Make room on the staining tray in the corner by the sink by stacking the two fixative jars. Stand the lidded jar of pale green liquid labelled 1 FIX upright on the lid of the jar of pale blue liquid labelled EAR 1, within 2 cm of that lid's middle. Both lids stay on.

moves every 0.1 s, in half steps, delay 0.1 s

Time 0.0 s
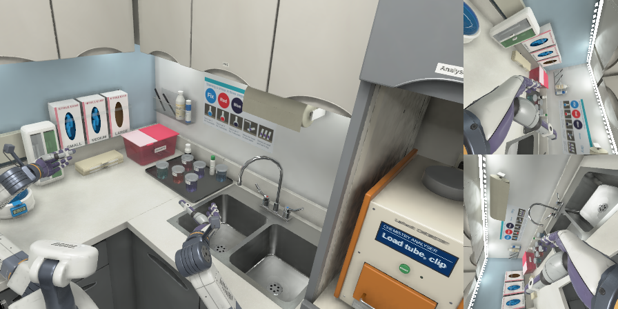C527 R488654458452484587576543549096t515488623i521606624m504606625r487607622l472604602e527723388 L363652525574483565554459427096t515512623i521394624m504394625r487393622l472396602e289713482

hold
E510500
E535498
E567497
E592496
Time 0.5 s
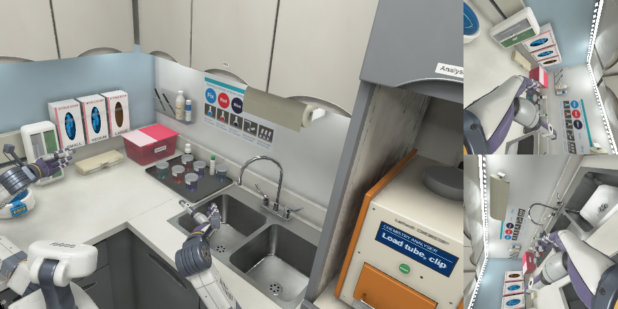C527 R488654458452484587576543549096t515488623i521606624m504606625r487607622l472604602e527723388 L363652525574483565554459427096t515512623i521394624m504394625r487393622l472396602e289713482

E598496
E584496
E553498
hold
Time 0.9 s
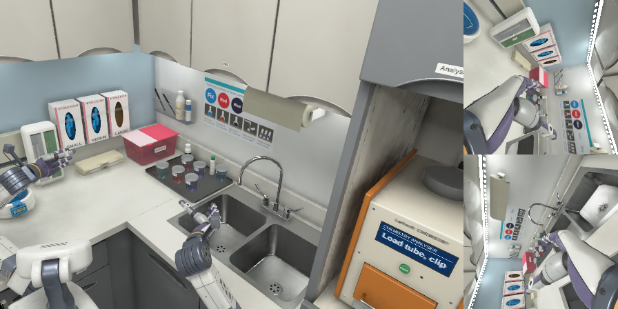C527 R488654458452484587576543549096t515488623i521606624m504606625r487607622l472604602e527723388 L362652525574483565554459427096t515512623i521394624m504394625r487393622l472396602e289713482

hold
hold
hold
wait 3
R500494500 L500494500
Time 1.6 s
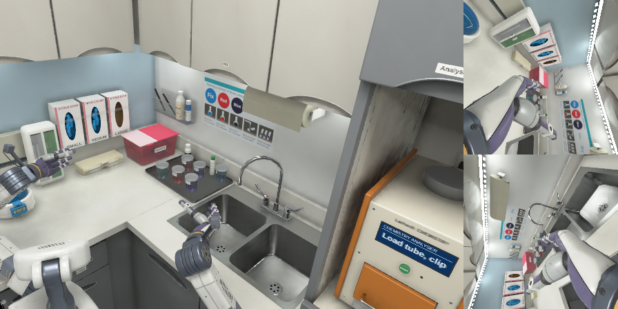C527 R488654458452484587576543549096t515488623i521606624m504606625r487607622l472604602e527723388 L363652525574483565554459427096t515512623i521394624m504394625r487393622l472396602e289713482

R500484500e500484500 L500484500e500484500
R500472500e500472500 L500472500e499472502
R500462500e501462498 L500462500e500462504
R500456500e500456500 L500456500e500456500
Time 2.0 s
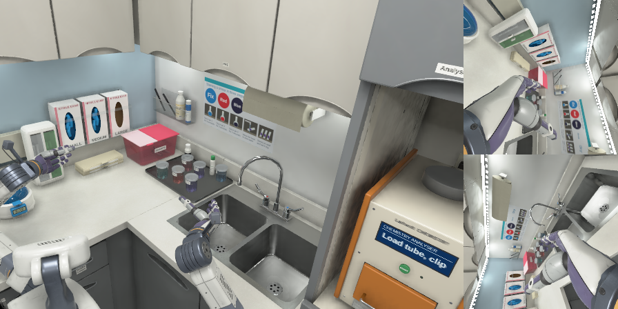C527 R488649458452484587576543549096t515488623i521606624m504606625r487607622l472604602e527718388 L362647526574483565554459427096t515512623i521394624m504394625r487393622l472396602e289708482

R500446500e497446501 L500446500e500446494
R500446500e497446501 L500446500e499446493
R500448500e499450502 L501448498e500448496
R500454500e500454500 L500452500e500452500
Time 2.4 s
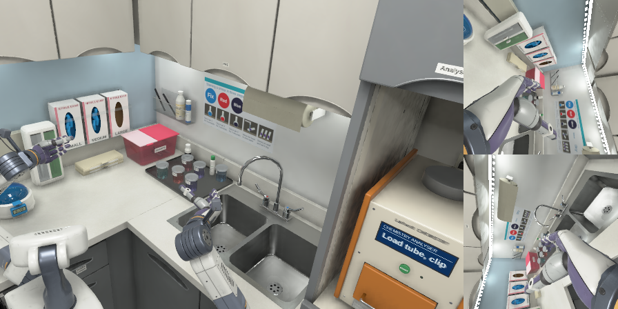C527 R488637458452484587576543549096t515488623i521606624m504606625r487607622l472604602e527708388 L363635525574483565554459427096t515512623i521394624m504394625r487393622l472396602e289698481

R500454500e500454500 L500454500e500454500
R500454500e500454500 L500456500e500456500
R500456500e500456500 L500456500e499458502
R500456500e500456500 L500456500e500456500
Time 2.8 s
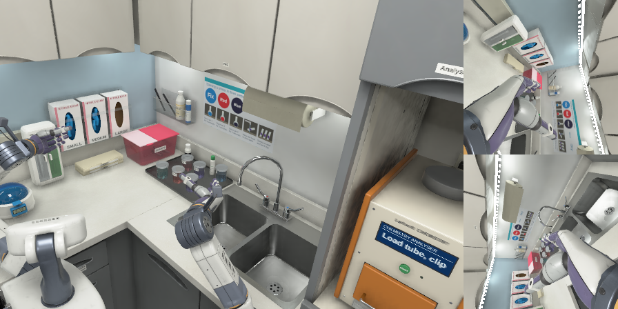C527 R487629458452484587576543549096t515488623i521606624m504606625r487607622l472604602e527698388 L363627525574483565554459427096t515512623i521394624m504394625r487393622l472396602e289688481

R500458500e500458500 L500458500e499458502
R500456500e500456500 L500454500e500456500
R500458500e500458500 L500458500e500458500
R500456500e500456500 L500456500e501456498
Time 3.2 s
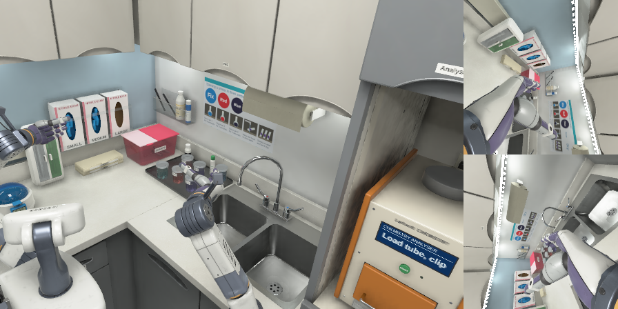C527 R487620458452484587576543549096t515488623i521606624m504606625r487607622l472604602e527690388 L363619526574483565554459427096t515512623i521394624m504394625r487393622l472396602e289680481

R500458500e500458500 L500458500e500458500
R500458500e500458500 L500458500e500458500
R500460500e500460500 L500460500e499460502
R500456500e500456500 L500458500e500458500
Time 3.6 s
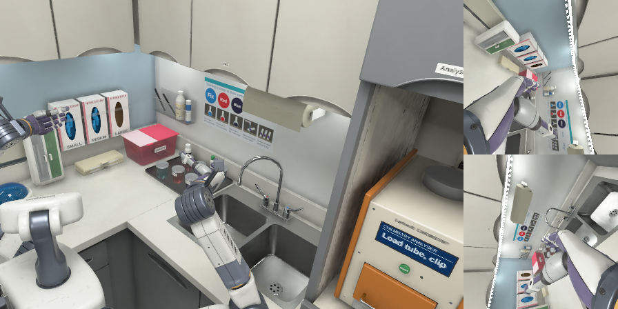C527 R487612458452484587576543549096t515488623i521606624m504606625r487607622l472604602e527681388 L363610525574483565554459427096t515512623i521394624m504394625r487393622l472396602e289671481

R500460500e501460498 L500460500e499460502
R500458500e501458498 L500458500e499458502
R500458500e500456500 L500456500e499456502
R500458500e501456498 L500458500e500458504
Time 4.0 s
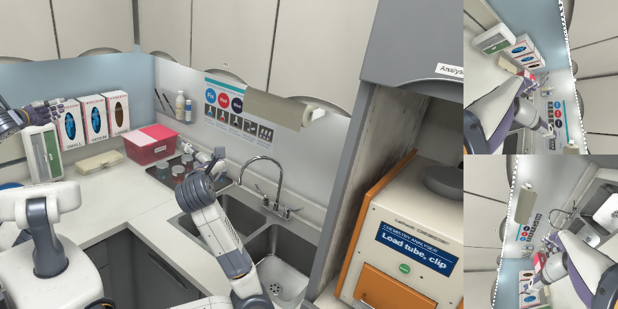C527 R487603458452484587576543549096t515488623i521606624m504606625r487607622l472604602e527672388 L363601526574483565554459427096t515512623i521394624m504394625r487393622l472396602e289662481

R500466500e503464497 L500466500e501466509
R500476500e503476499 L500476500e501476507
R500486500
L500496500
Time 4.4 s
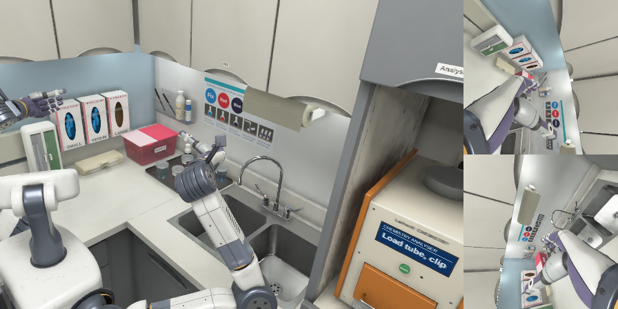C527 R487598458452484587576543549096t515488623i521606624m504606625r487607622l472604602e527667388 L363596525574483565554459427096t515512623i521394624m504394625r487393622l472396602e289657482

hold
hold
hold
L493506495497500503500
L487516488493500508500
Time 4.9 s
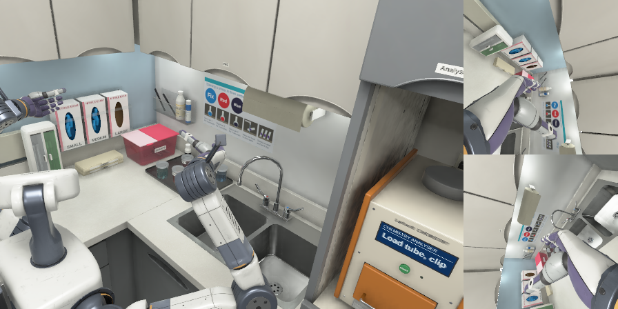C527 R488598458452484587576543549096t515488623i521606624m504606625r487607622l472604602e527667388 L362597525574484565555459427096t515512623i521394624m504394625r487393622l472396602e289657482

R500500500 L479528476488500514500
L471538466483500521500
L463548459478500528500
L460552455475500529500e480502455
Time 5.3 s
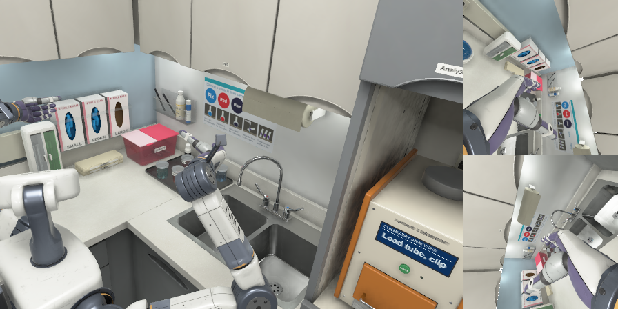C527 R488598458452484587576543549096t515488623i521606624m504606625r487607622l472604602e527667388 L356606518575504566561459432096t515512623i521394624m504394625r487393622l472396602e288659480

L461550458475500529500e473498433
L465544464479500524500e474498422
L475532472484500517500e481500440
L485522483488500513500e489498459
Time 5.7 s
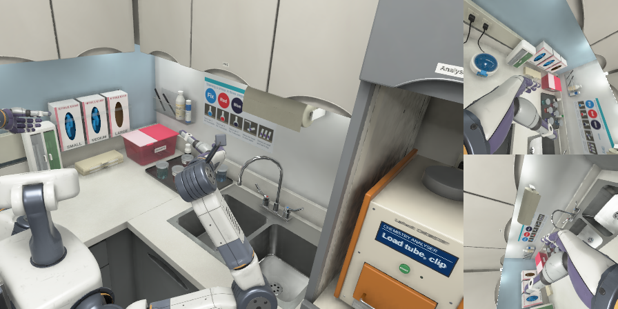C527 R487598457452484587576543549096t515488623i521606624m504606625r487607622l472604602e527667388 L350614512574522564567460437096t515512623i521394624m504394625r487393622l472396602e283660467

L494512493e496496479
hold
hold
hold
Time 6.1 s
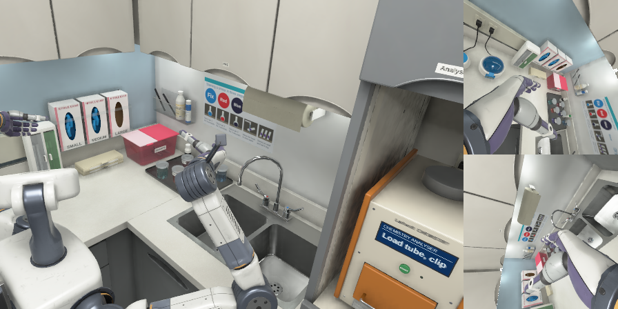C527 R487598458452484587576543549096t515488623i521606624m504606625r487607622l472604602e527667388 L349616511573526563568460438096t515512623i521394624m504394625r487393622l472396602e282659465

hold
B501500494
B504500482
B507500469
B509500459
B511501449
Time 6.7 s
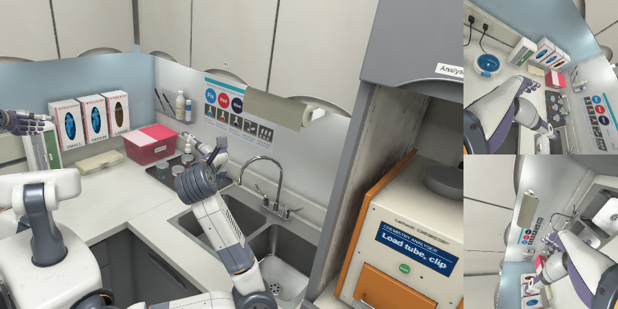C527 R492598453458484590579543544096t515488623i521606624m504606625r487607622l472604602e528667379 L358616515577526559564460434096t515512623i521394624m504394625r487393622l472396602e290659475

B513501439
B515502433
B516503427
B516503425
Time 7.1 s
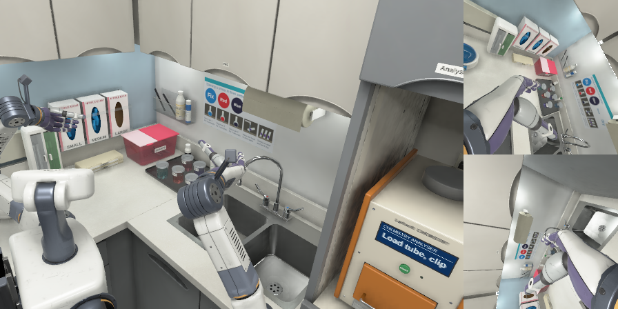C527 R505598437476484596586543529096t515488623i521606624m504606625r487607622l472604602e526667357 L385616524586526543550460423096t515512623i521394624m504394625r487393622l472396602e312659499

B516505424
B516506424
B515506428
B513506434
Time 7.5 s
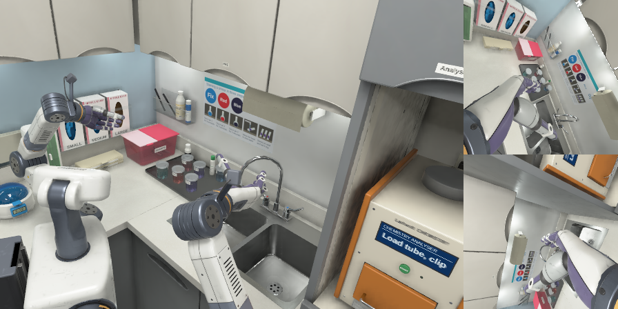C527 R516598417499484599590543508096t515488623i521606624m504606625r487607622l472604602e517667334 L419616529594526522531460414096t515512623i521394624m504394625r487393622l472396602e342659521

B511506441
B508506451
B506505461
B505503473
